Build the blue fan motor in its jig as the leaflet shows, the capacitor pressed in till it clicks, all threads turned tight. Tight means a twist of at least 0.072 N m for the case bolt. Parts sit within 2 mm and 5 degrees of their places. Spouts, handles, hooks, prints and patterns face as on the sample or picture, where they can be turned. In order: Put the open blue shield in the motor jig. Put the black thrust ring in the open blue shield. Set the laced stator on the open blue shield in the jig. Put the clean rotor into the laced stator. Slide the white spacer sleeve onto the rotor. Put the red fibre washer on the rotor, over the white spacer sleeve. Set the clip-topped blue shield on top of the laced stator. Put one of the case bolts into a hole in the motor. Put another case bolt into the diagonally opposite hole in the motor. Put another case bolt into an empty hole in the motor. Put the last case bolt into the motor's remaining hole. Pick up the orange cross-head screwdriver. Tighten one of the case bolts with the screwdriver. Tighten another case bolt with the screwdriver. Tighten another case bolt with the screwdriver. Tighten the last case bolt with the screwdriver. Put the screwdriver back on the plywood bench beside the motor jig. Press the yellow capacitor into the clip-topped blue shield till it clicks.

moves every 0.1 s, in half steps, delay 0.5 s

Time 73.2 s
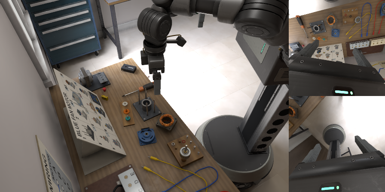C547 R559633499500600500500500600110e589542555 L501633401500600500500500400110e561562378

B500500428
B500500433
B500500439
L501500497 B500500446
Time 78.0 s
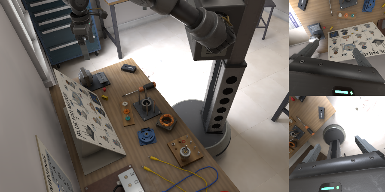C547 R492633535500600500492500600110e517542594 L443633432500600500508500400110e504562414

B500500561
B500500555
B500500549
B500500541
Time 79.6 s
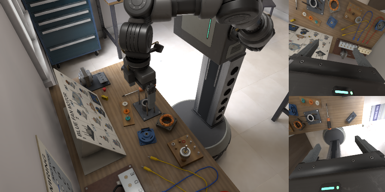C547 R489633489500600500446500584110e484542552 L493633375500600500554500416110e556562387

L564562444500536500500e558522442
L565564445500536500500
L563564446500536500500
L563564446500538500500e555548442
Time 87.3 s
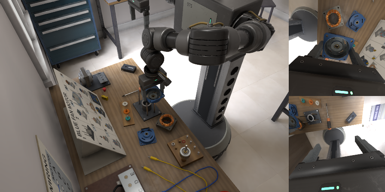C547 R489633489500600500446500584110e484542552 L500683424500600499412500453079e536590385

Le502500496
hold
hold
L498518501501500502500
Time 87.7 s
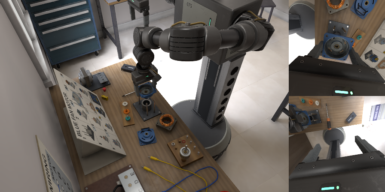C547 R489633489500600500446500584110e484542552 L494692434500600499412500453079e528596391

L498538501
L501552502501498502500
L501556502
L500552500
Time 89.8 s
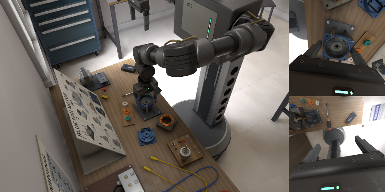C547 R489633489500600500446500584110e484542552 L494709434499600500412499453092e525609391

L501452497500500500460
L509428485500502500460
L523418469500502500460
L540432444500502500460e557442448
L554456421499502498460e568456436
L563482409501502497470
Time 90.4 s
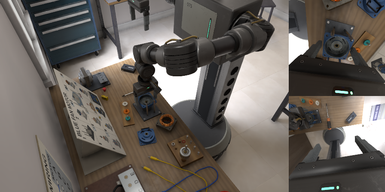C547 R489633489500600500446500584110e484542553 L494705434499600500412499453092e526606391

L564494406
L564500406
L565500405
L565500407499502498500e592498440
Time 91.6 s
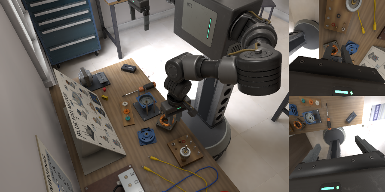C547 R489633489500600500446500584110e484542553 L528691384499600501410500456027e575595355

L499550498e497544492
L498524501498500501500e501530494
hold
hold
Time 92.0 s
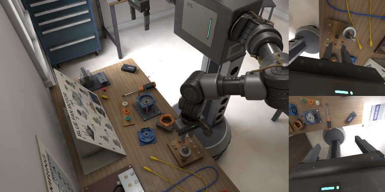C547 R489632489500600500446500584110e484542553 L537702372500600501410500457027e586604350

hold
hold
L499512503
L500524504
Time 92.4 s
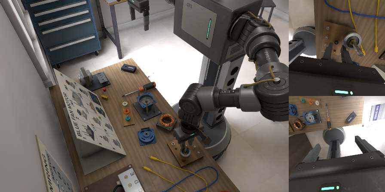C547 R489632489500600500446500584110e484542553 L536708371500600500410500457027e585610349

L501532502
L500534500
L498528501
L501520502
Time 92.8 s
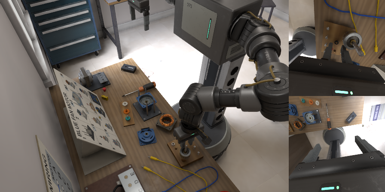C547 R489633489500600500446500584110e484542553 L536709371500600500410500457027e585610349

L500508500
hold
hold
L500500500500500500487
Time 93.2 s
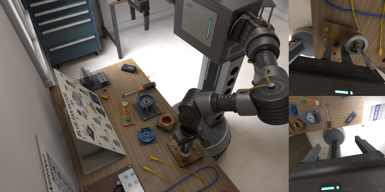C547 R489633489500600500446500584110e484542553 L536716372500600500410500457027e583615349

hold
hold
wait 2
L501500502500500500497
hold
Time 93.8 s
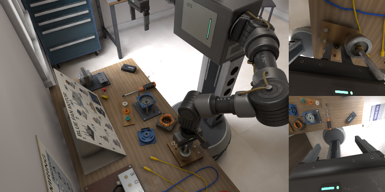C547 R489633489500600500446500584110e484542553 L536717372500600500410500457027e583616349

L500500500500500500496
L500500500500500500509
hold
L500500500500500500490
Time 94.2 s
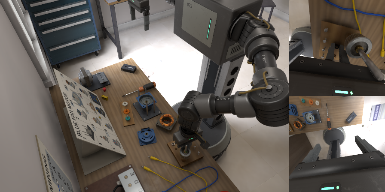C547 R489633489500600500446500584110e484542553 L536717372500600500410500457015e583616349

L500500500500500500509
hold
L500500500500500500490
L500500500500500500509
hold
L500500500500500500490
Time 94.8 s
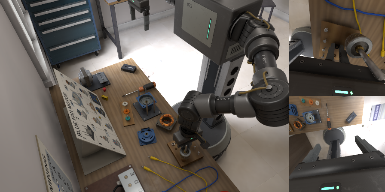C547 R489633489500600500446500584110e484542553 L536717372500600500410500457014e583616349

hold
L500500500500500500509
L500500500500500500490
L500488500
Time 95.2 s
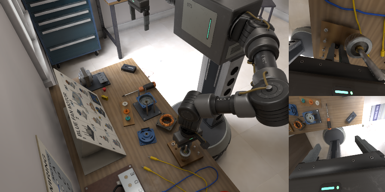C547 R489633489500600500446500584110e484542553 L536717372500600500410500457014e583616349

L500466500500500500509
L501436502500500500490
L499408503e517440504
L489402516e499436510
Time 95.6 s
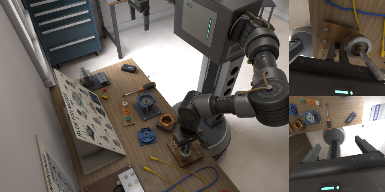C547 R489633489500600500446500584110e484542553 L536717372500600500410500457015e583616349

L473412540e473442517
L456442565e442456524
L454474566
L472494539
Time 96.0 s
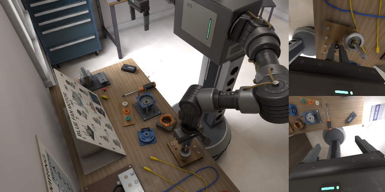C547 R489633489500600500446500584110e484542553 L536705372500600500410500457014e586608349

L493500511
L502500499
hold
hold
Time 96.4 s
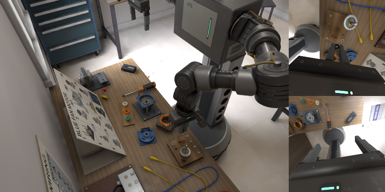C547 R489633489500600500446500584110e484542553 L529692383500600499410500457014e577599354

hold
L487494517
L476490536
L458490564
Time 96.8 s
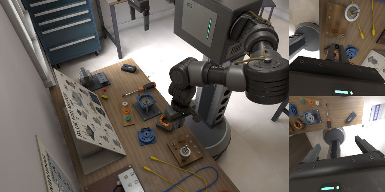C547 R490632489500600500446500584110e484542553 L528692384500600500410500457014e575599354

L443492583
L436496594e404490553
L435498595e403490563
L436500597
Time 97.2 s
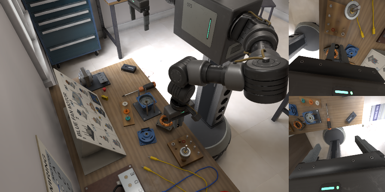C547 R489633489500600500446500584110e484542553 L526691387500600500410500457014e572598356

L436500594
L436506594
L437516591
L446538579
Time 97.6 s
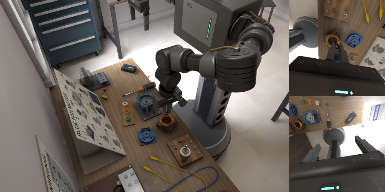C547 R489633489500600500446500584110e484542553 L513690406500600500410500457014e553596366

L458558564e443540557
L476558536
L490546514
L500526500
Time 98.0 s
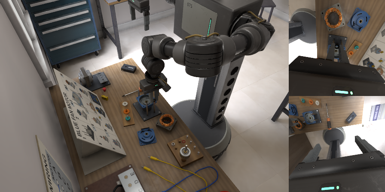C547 R489633489500600500446500584110e484542552 L500692425500600500410500457014e535598382

hold
hold
hold
hold
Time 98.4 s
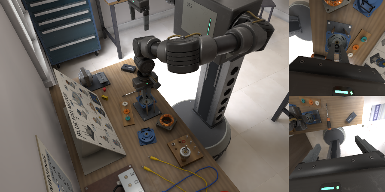C547 R489633489500600500446500584110e484542553 L494703434500600500410500457014e526606390

hold
L500502500
L500506500
L499512503
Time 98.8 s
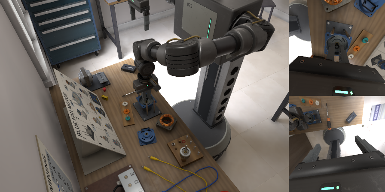C547 R489633489500600500446500584110e484542553 L494704434500600500410500457014e526607390

L498512501
L498512501
L500512500
L500512500
L500512500
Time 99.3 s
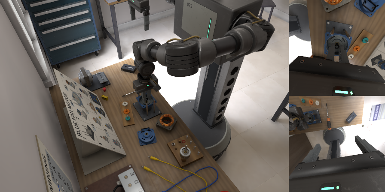C547 R489633489500600500446500584110e484542553 L494705434500600500410500457014e526608390

L500512500
L500510500
hold
L500500500
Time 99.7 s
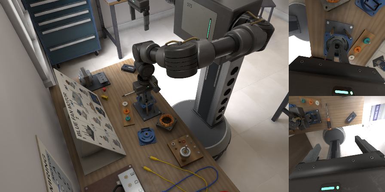C547 R489633489500600500446500584110e484542553 L494707434500600500410500457014e526610390

hold
hold
hold
hold
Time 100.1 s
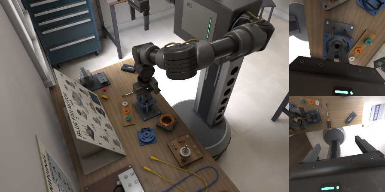C547 R489632489500600500446500584110e484542553 L494709434500600500410500457014e525611391

hold
hold
L502500499500500500510
L502500499500500500508
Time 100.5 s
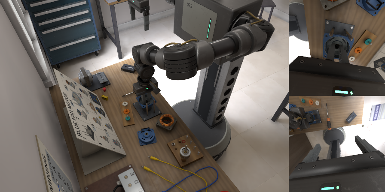C547 R489633489500600500446500584110e484542553 L494709434500600500410500457014e525611391

hold
L500500500
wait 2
L500480500
L502460499500498500540
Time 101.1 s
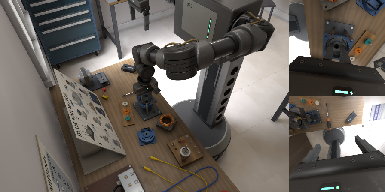C547 R489633489500600500446500584110e484542553 L494709434500600500410500457022e525611390

L508434490500488500540
L521424480500478500540
L540434458500472500540
L556456439500470500540
L565480426500468500530e568480431
L568498424500470500500
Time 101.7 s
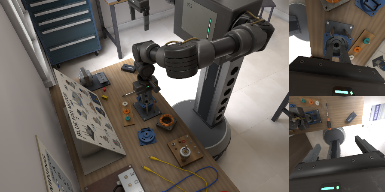C547 R489633489500600500446500584110e484542553 L494704434500600500410500456029e527606389

L566522428501468497500
L559542437501468497500
L545564451500468500500
L528574469500472500500
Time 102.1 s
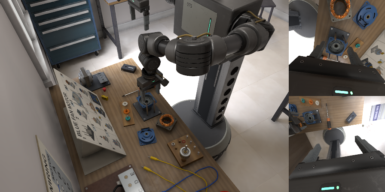C547 R489633489500600500446500584110e484542553 L503691425499600500421499439086e539599377

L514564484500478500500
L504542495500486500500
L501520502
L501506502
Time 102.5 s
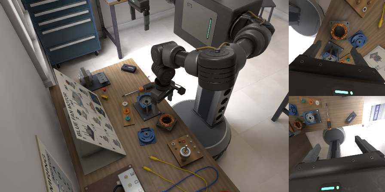C547 R489633489500600500446500584110e484542553 L516697410500600500437500423095e551605365

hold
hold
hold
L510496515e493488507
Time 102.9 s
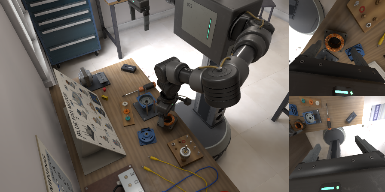C547 R489633489500600500446500584110e484542553 L518709407500600500448500414095e551613363

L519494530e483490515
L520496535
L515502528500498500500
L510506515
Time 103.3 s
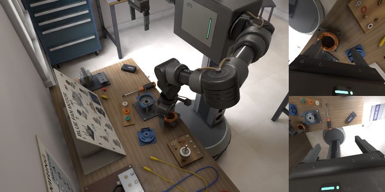C547 R489633489500600500446500584110e484542553 L519709407500600500448500414095e551614363

hold
L500500500
hold
hold
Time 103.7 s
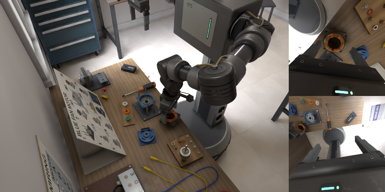C547 R489633489500600500446500584110e484542553 L522708413500600500449500414095e548613366

L500514500
L500530500
L500540500
L500540500
L500534500
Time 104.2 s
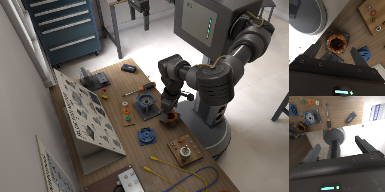C547 R489633489500600500446500584110e484542552 L523709414500600500449500414095e548613366

L500522500
L500510500
hold
hold
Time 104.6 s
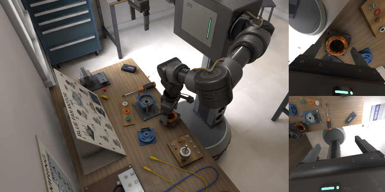C547 R489633489500600500446500584110e484542553 L522715414500600500449500414095e547619366

L501500502500500500482
hold
hold
hold
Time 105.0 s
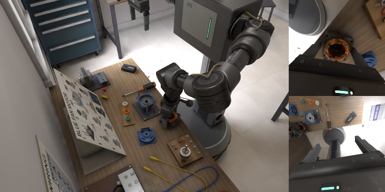C547 R489633489500600500446500584110e484542553 L522719414500600500449500414095e547622366

hold
hold
L500500500500500500495
hold
hold
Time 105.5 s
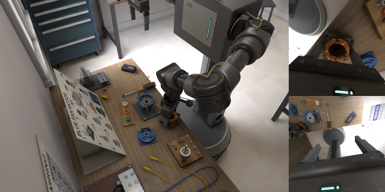C547 R489633489500600500446500584110e484542553 L522719414500600500449500414080e547622366

L500480500500504500500
L500456500500508500500
L497422502498516501500
L494396506498522501500e506414506
L482388513500526500500e502406515
L468396525500528500500e491418527
L448416537500530500500e473432540
L429434549500532500500e455448556
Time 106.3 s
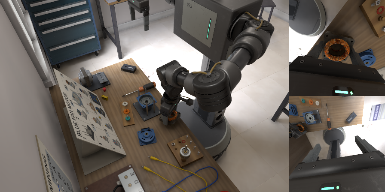C547 R489633489500600500446500584110e484542553 L522712414500600500444500417080e547616366

L418458558500528500500e443468564
L416474562501526502500e440482570
L418494558501526502500e443498567
L429512549499526503500e448510561
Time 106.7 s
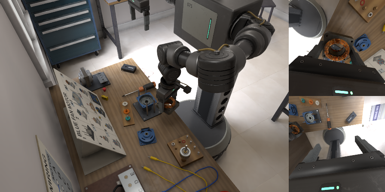C547 R489632489500600500446500584110e484542553 L516692418500600500429500430080e545599371

L458524531498518501500e463520539
L484526512e482520516
L500516500e496514500
L503502498501500502500e502500496
